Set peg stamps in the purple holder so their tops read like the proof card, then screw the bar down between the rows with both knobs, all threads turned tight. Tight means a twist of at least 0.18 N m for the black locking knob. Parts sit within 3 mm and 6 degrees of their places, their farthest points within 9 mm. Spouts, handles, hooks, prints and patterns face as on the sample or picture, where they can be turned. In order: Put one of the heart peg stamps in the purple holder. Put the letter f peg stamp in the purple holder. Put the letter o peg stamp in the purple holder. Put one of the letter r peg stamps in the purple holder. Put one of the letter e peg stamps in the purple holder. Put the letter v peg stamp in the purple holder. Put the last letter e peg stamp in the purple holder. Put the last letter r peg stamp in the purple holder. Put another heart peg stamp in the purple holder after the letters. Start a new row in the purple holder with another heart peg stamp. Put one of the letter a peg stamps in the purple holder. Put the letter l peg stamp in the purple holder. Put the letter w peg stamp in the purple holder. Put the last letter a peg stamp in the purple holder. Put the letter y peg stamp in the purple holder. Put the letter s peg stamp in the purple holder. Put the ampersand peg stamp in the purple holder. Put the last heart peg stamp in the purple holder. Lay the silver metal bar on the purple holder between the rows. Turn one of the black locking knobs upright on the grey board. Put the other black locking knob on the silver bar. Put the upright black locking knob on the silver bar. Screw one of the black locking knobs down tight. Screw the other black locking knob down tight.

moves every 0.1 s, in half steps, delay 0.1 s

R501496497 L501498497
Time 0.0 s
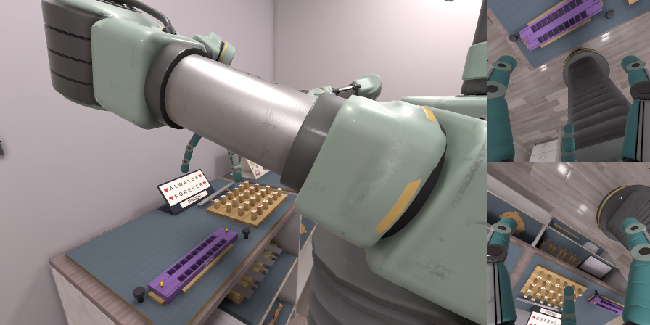C516 R613555465500600500453500412142t500418647i571541647m429541647e548508445 L484541376500600500547500588142t500582647i571459647m429459647e467491308

B501498500
B502493498
B505486496
B507478494
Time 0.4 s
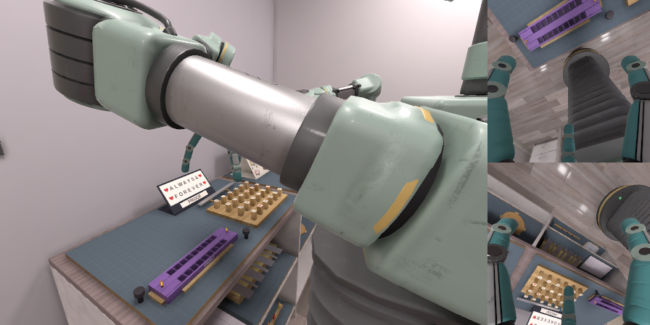C516 R614554466500600500452500412142t500418647i571541647m429541647e549508446 L484541377500600500548500588142t500582647i571459647m429459647e467491309

L505498504 B510470493
B512463492
B514457490
R503500501 B515452488
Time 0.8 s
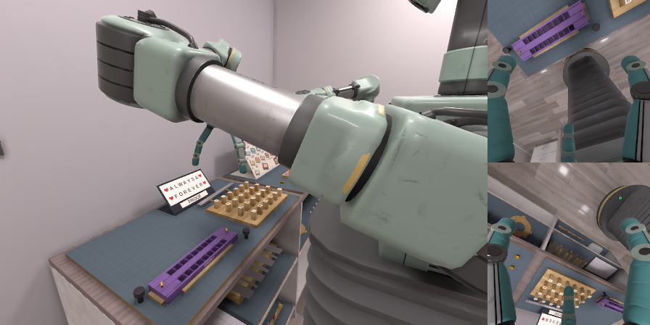C516 R619554478500600500451500413142t500418647i571541647m429541647e553509458 L488541392500600500549500587142t500582647i571459647m429459647e469491323

B517446487
B519442486
B520438485
B520436484
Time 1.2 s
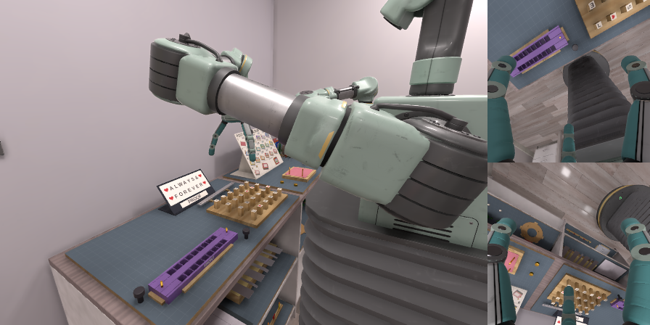C516 R630554499500600500448500415142t500418647i571541647m429541647e562509480 L495540418500600500553500585142t500582647i571459647m429459647e473490348

B521433484
B521432483
B522432483
B521433483
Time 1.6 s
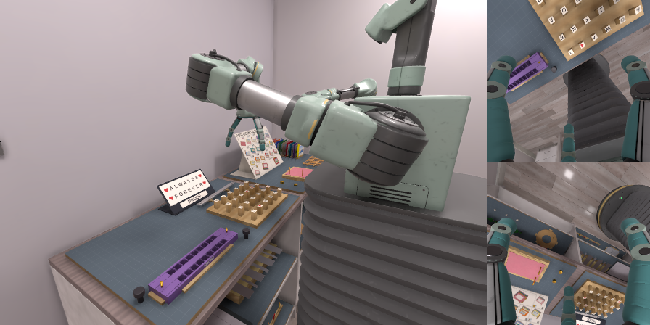C516 R644555525500600500444500417142t500418647i571541647m429541647e575509508 L505541450500600500557500582142t500582647i571459647m429459647e480490380

B521434484
B520436485
B520439486
B518444486
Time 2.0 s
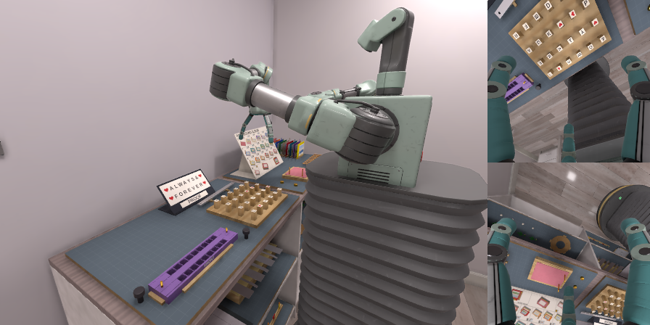C516 R658555549500600500440500420142t500418647i571541647m429541647e589508535 L517541480500600500560500580142t500582647i571459647m429459647e489490411

B516449487
B515454489
B513459491
B511466492
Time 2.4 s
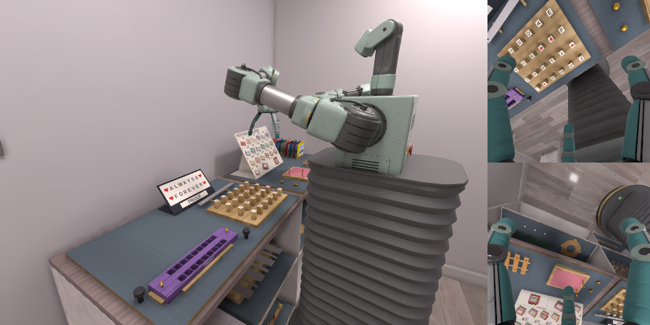C516 R670555567500600500437500422142t500418647i571541647m429541647e601508556 L526541503500600500563500578142t500582647i571459647m429459647e496490436

B508474493
B506481495
B504488497
hold
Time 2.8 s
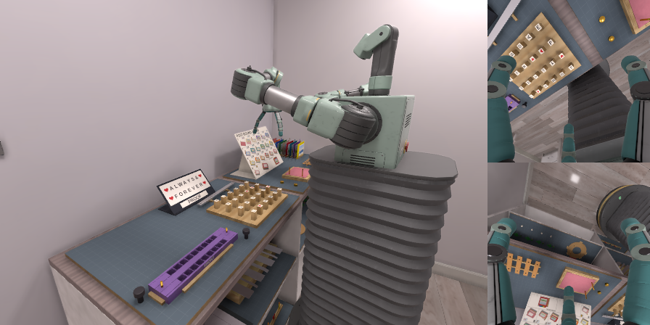C516 R677555576500600500436500423142t500418647i571541647m429541647e608508568 L532541514500600500564500577142t500582647i571459647m429459647e501490449

hold
hold
hold
hold
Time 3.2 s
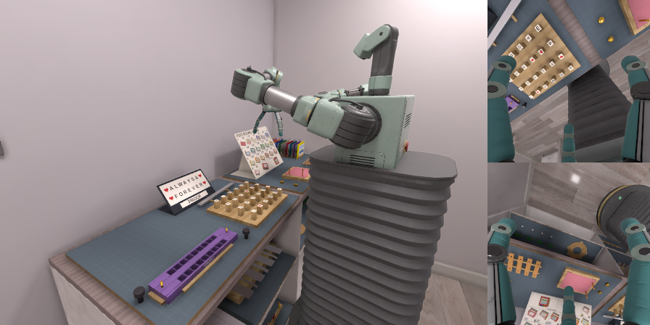C516 R676554575500600500436500423142t500418647i571541647m429541647e609508569 L531540514500600500564500577142t500582647i571459647m429459647e501490451

hold
hold
hold
hold
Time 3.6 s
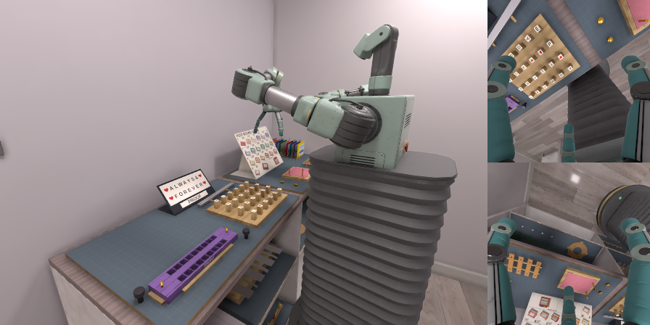C516 R677555576500600500436500423142t500418647i571541647m429541647e609509569 L532541515500600500564500577142t500582647i571459647m429459647e502490452

R500496496
R501496497
R503496501501498497500
R505492504500496496500
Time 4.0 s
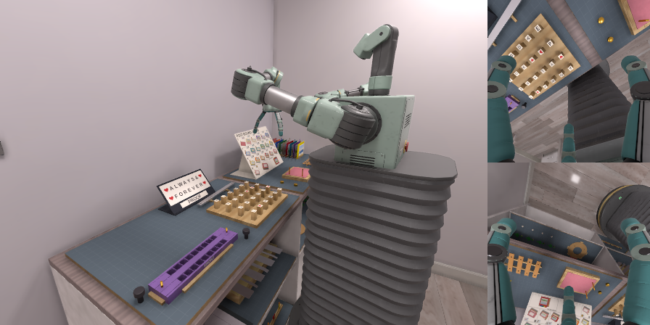C516 R677554576500600500436500423142t500418647i571541647m429541647e609508569 L532541514500600500564500577142t500582647i571459647m429459647e501490451

R507488508500492493500
R509482511501490490500
R511478515503488489500
R513474518503486485500e493518500
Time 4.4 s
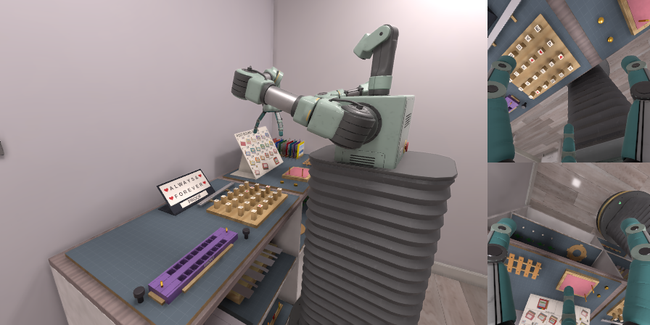C516 R678553577504600500439502421142t500418647i571541647m429541647e608509569 L532541515500600500564500577142t500582647i571459647m429459647e501490451

R513470522502482483500e490522499
R513466527501478478500e490526499
R513460530500476477500e490526499
R510456533501472474500e487530498
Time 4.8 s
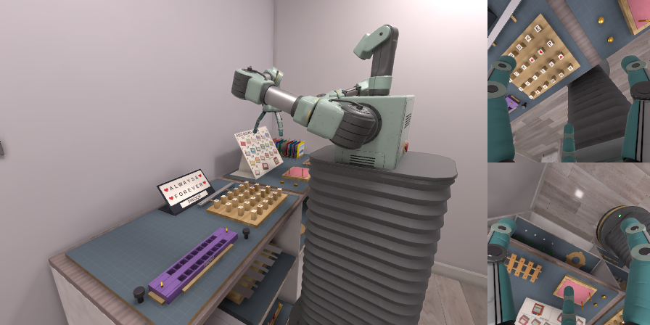C516 R680549581513599501447508416142t500418647i571541647m429541647e608511569 L532541514500600500564500577142t500582647i571459647m429459647e501491451

R509450539500470472500e487530498
R505448544499466470500e487536498
R502444547497464467500
R495440551495462464500 L501498497
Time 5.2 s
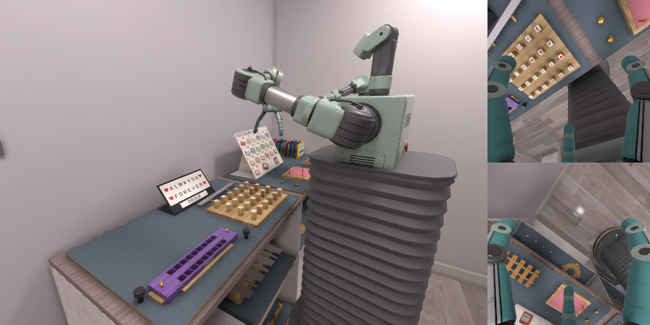C516 R682542588526596504462514408142t500418647i571541647m429541647e606515569 L532541514500600500564500577142t500582647i571459647m429459647e501490451

R490436554493458460500e480540493
R481434559492456458500e483544494
R473434562488452456500e488548495
R462434566486450455500e487550494
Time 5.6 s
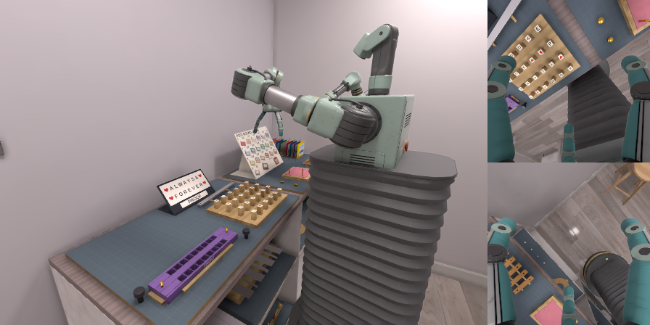C516 R681533596544589508486516402142t500418647i571541647m429541647e604519568 L532541515500600500564500577142t500582647i571459647m429459647e501490451

R451436570481448451500e483550491
R438438573479446448500e482552489
R425444574475444445500e484558488
R412448575471444443500e485562486
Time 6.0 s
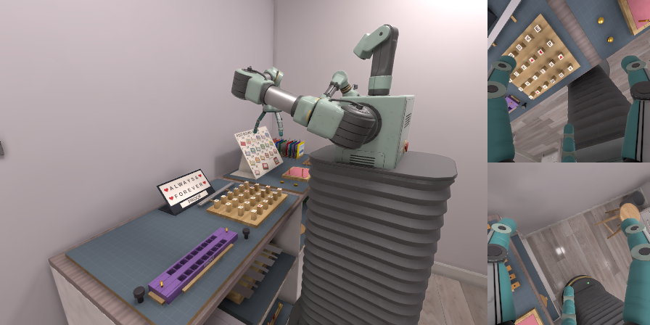C516 R674523608562577514516505401142t500418647i571541647m429541647e601527567 L532541515500600500564500577142t500582647i571459647m429459647e501491451

R400458574468442440500e487562486
R385472574462442439500e485564483
R373486572458442436500e486566480
R360502570454442432500e487570478
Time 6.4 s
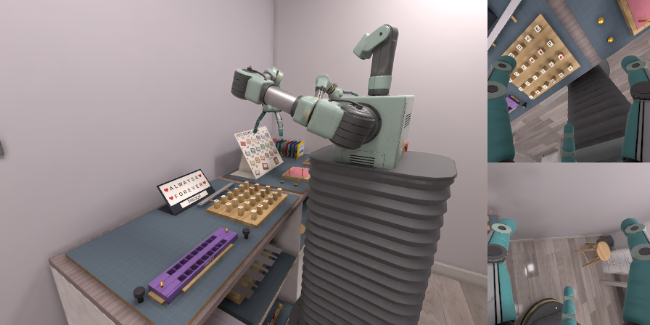C516 R660517620578558523542480411142t500418647i571541647m429541647e599535565 L532541515500600500564500577142t500582647i571459647m429459647e501490451

R350518564450444430500e490572476
R342538559446444427500e491574473
R337560551442446425500e495576471
R337580542443450422500e496576470
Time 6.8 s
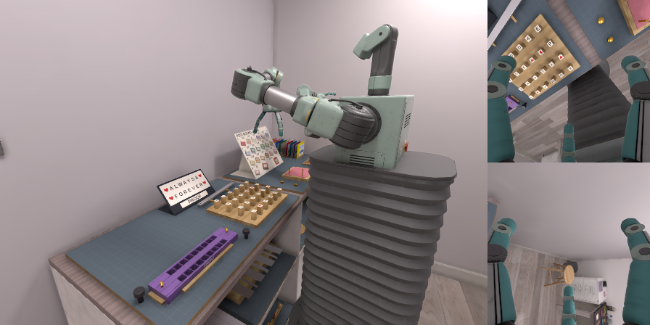C516 R637519631586536535550442436142t500418647i571541647m429541647e597546561 L532541515500600500564500577142t500582647i571459647m429459647e501490451

R350592532451458424500e504574472
R375588524473468434500e515566478
R413568518506480455500e527552491
R455536514537488476500e537534504
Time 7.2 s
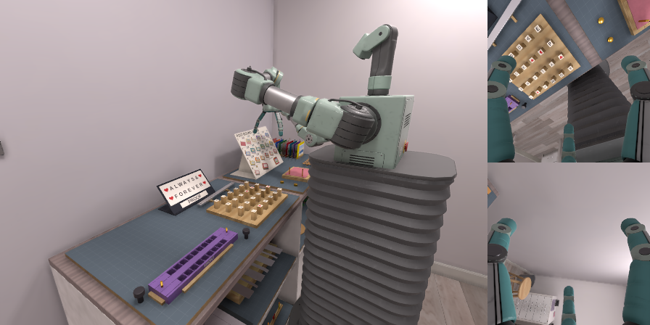C516 R615532637587512548533413463142t500418647i571541647m429541647e597557557 L532541515500600500564500577142t500582647i571459647m429459647e502490451

R491506512559494498500
R513486511571496510500
R524472509577494517500
R527468507581494520500
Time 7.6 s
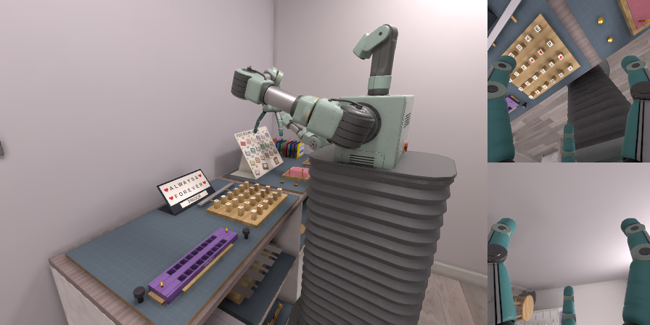C516 R612534639585495552531426441142t500418647i571541647m429541647e603562558 L532541515500600500564500577142t500582647i571459647m429459647e502490452

R527464507582490522500
R529466506583488523500
R529466506582486522500
R531468505582484522500
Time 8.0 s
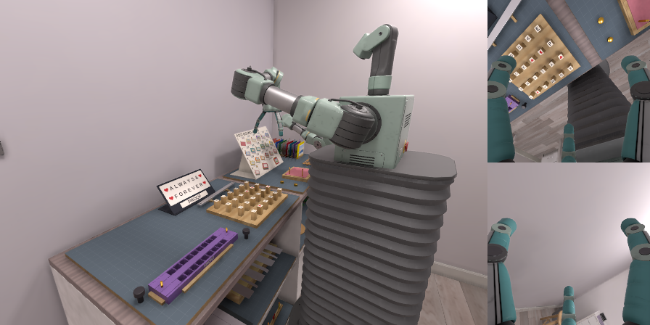C516 R616529641584482551541460418142t500418647i571541647m429541647e610562561 L532541515500600500564500577142t500582647i571459647m429459647e502490452

R531468505584480521500
R530470503584476521500e554488524
R530470503584474521500
R530472503584470521500
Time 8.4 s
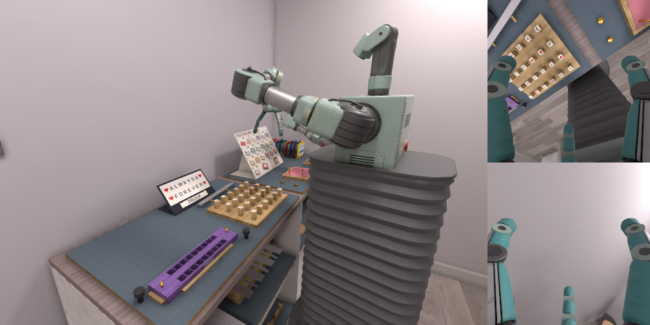C516 R621524643582470549552502414142t500418647i571541647m429541647e618562564 L532541515500600500564500577142t500582647i571459647m429459647e501490451

R530474503581468520500
R530476503580464518500
R530478503580462518500
R532478502579460516500
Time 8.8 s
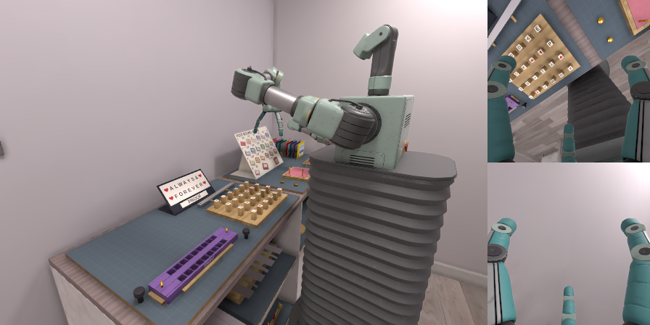C516 R625520644578457546562540433142t500418647i571541647m429541647e627560567 L532541515500600500564500577142t500582647i571459647m429459647e502490451

R533480504577456517500e552480514
R534482503576454516500e554478513
R534484503574450515500
R536486502571448514500
